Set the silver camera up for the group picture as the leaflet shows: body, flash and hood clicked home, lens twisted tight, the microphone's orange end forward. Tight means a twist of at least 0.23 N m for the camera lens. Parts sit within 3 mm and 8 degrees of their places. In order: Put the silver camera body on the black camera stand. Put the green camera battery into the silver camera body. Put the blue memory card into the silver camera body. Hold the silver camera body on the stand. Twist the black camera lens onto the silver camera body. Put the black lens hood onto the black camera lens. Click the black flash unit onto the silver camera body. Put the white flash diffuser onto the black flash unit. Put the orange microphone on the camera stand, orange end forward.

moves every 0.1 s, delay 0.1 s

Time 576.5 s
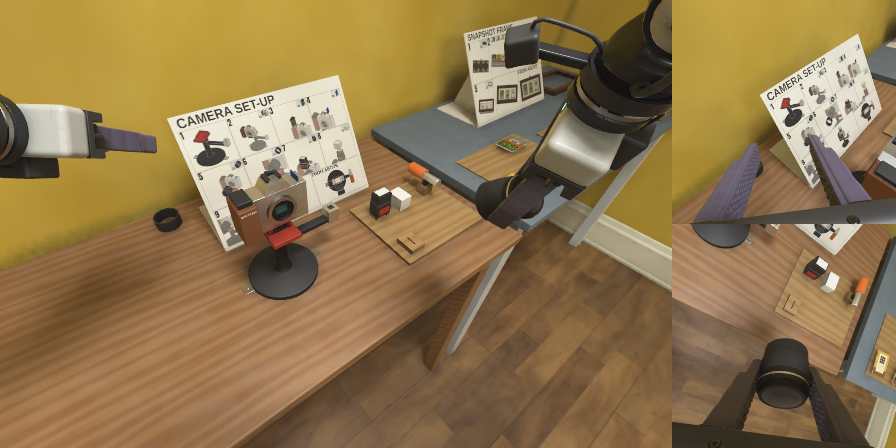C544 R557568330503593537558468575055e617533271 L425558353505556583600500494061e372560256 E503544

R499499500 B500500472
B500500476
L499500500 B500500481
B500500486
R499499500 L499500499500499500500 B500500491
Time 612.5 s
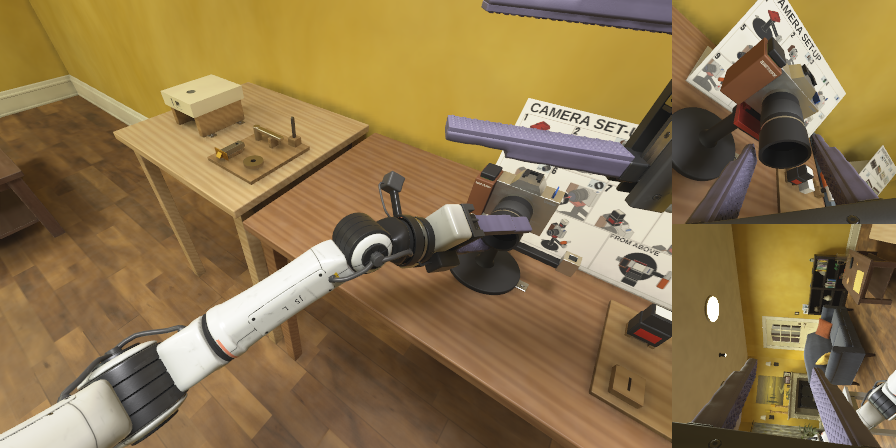C544 R521516304403494524492599493067e633552238 L569591339590529533539414469069e446591279 E503544

hold
hold
E492500
E469500
E437500
E404500
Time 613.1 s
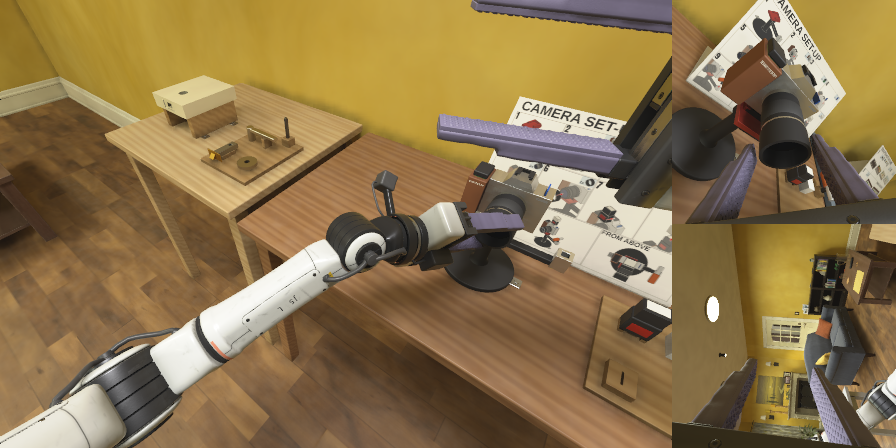C544 R518516305402494520492599492067e633552244 L564591342588529537541414470069e443591277 E501544

E382500
E375500
E385500
E411500
E446500
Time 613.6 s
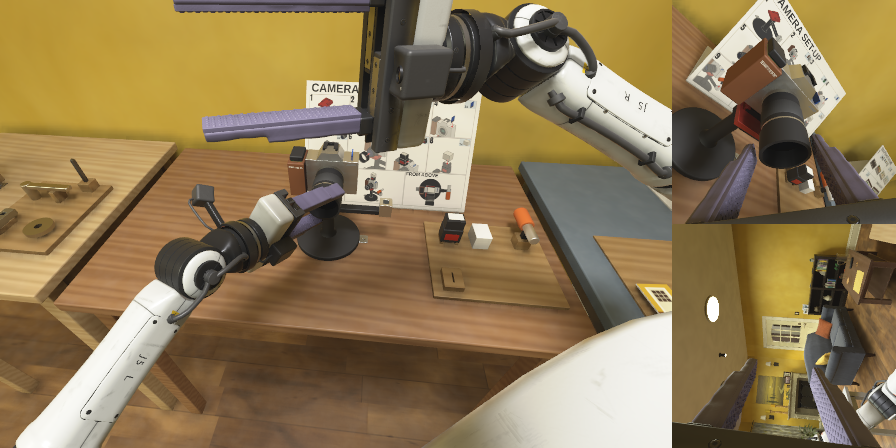C544 R471516301408494461498599490067e601552315 L489591358552529580550414498069e425591237 E467544

hold
hold
hold
hold
hold
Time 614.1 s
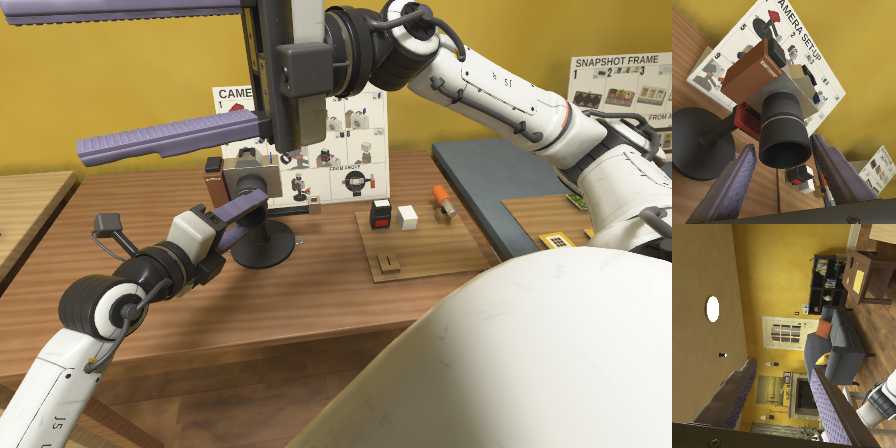C544 R458516295417494445500599489067e582552333 L464591354537529588550414508069e425591223 E456544

hold
R500503503504503495494 L495496488
R500506508508505490500 L489492475499500501500
R502508514510507488500 L482492466496498504500
R503512522510508488500 L476493462493496508500
R506515528510507488500 L469495460492495510500
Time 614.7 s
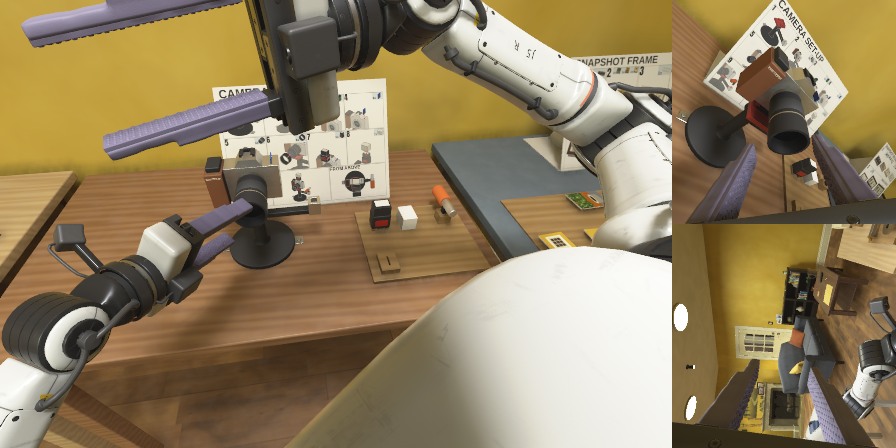C544 R459519300413513452514599501061e585545333 L458589342533534588553416513069e420593216 E456544

R508518532511507487500 L463497461492494511500
R511522535511507487500 L460499462492495510500
R514525538510508487500 L458500463493496509500e472486473
R517528539510508487500 L457501463493496508500
R520530540511507487500 L457500464493496508500
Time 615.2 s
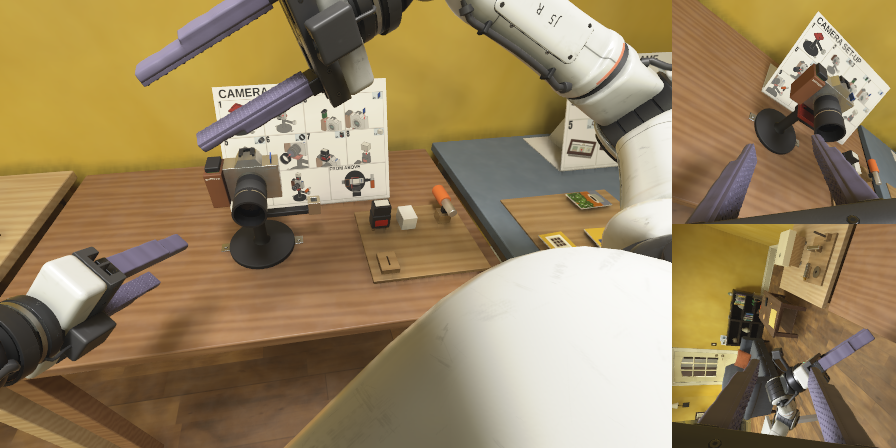C544 R465531319414542470539591516061e588539332 L437587320516551584566431529069e407589202 E456544

R522531540511507488500 L457500465494496508500
R524533539510507488500 L456502465494496508500
R526534536509506488500 L456503465493496507500
R527535535509506489500 L455502466494497507500
R528536533509506489500 L455501467494497508500
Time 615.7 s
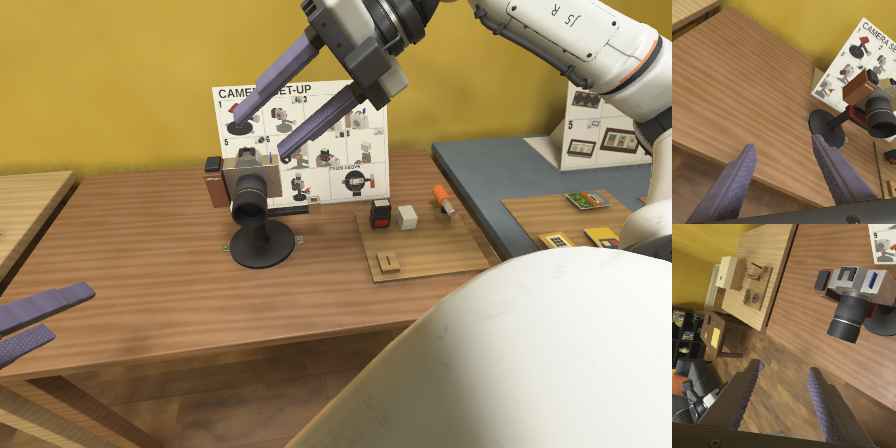C544 R478549340424564490560575526061e595536327 L413588301502562579572445542069e397581184 E456544

R528536531509506489500 L456502466494496508500
R529536529509507489500 L456502466494496507500
R531537528509507489500 L455503466494496507500e495479469
R531537526509506490500 L454503467493496508500e496478471
R532538525508506490500 L455503467493495509500
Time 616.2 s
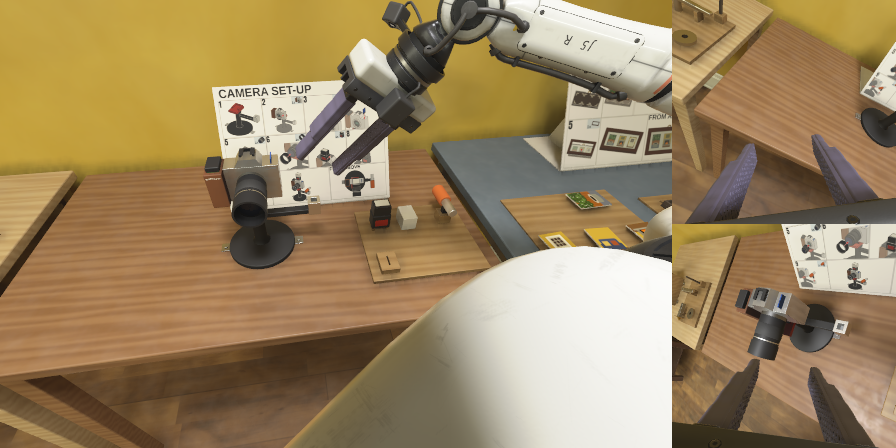C544 R494570357438578511577557529061e603531320 L387589281487569571576461552069e393571165 E456544

R532538524509506489500 L455502466493495509500
R532539522509506489500 L454502466492495510500
R532539521509507489500e503497495 L456502468491494511500
R532539521510507488500 L460502470491493512500
R531539520510507488500 L470502478491493512500
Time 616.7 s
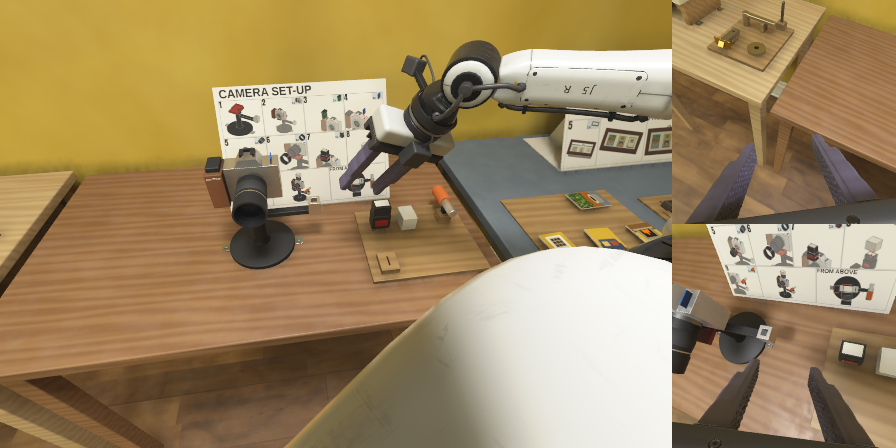C544 R512592370458585531590535527061e607526314 L363591263466575558575484564069e393561153 E456544

R529539518510507487500 L482501487491494511500
R524536517511507487500 L492500494
R520533517511508487500
R514525514509507489500
R507517512507505491500
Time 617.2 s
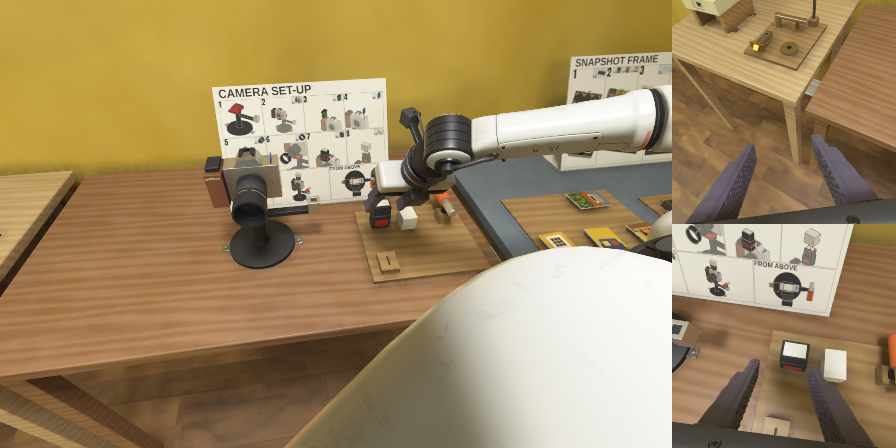C544 R526612380484584552598507518061e604530318 L355591258454575548572500570069e392560153 E456544

R503509507505503495500 L500500501500500501500
hold
L501500500500500500500
hold
R499502502 L500500500
